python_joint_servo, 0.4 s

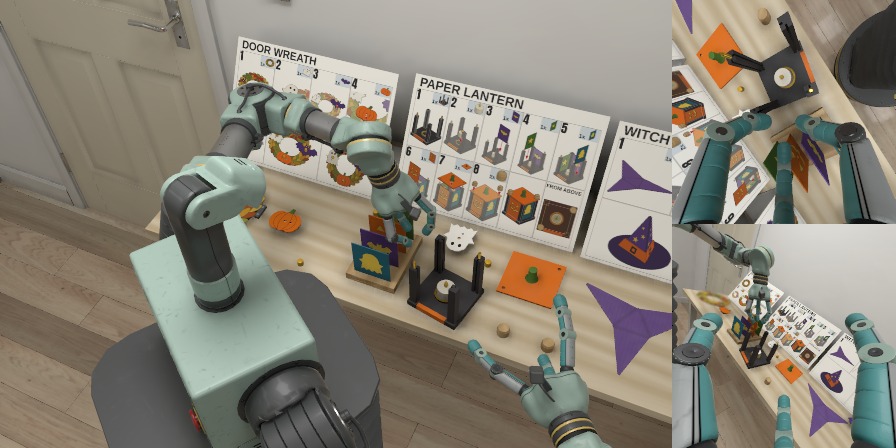R joints 14 47 4 121 -81 72 -150, 419 -183 312, 26 96 -7, 96 -27 -8, 142, tips 0 -82 147, 71 41 147, -71 41 147. L joints 72 55 -72 127 -135 98 -111, 450 202 162, 24 -22 -94, -86 -50 -10, 33, tips 0 24 146, 22 -12 147, -22 -12 146. Torso joints 386. Base. Camera -61 -661 1312, 25 62 -74, 89 -46 -8
right.servo_j([0.250, 0.817, 0.069, 2.114, -1.417, 1.265, -2.620])
right.gripper.move(0.142)
right.move_thumb(0.000, -0.082, 0.147)
right.move_index(0.071, 0.041, 0.147)
right.move_middle(-0.071, 0.041, 0.147)
left.servo_j([1.262, 0.966, -1.257, 2.211, -2.350, 1.704, -1.942])
left.gripper.move(0.033)
left.move_thumb(0.000, 0.024, 0.146)
left.move_index(0.022, -0.012, 0.147)
left.move_middle(-0.022, -0.012, 0.146)
torso.move(0.386)
base.move(0.000, 0.000, 0.000)

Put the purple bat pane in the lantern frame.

right.servo_j([0.252, 0.816, 0.066, 2.110, -1.418, 1.266, -2.621])
left.servo_j([0.928, 1.333, -1.074, 2.244, -2.039, 1.142, -1.974])
left.gripper.move(0.024)
left.move_thumb(0.000, 0.019, 0.144)
left.move_index(0.016, -0.009, 0.144)
left.move_middle(-0.017, -0.009, 0.144)
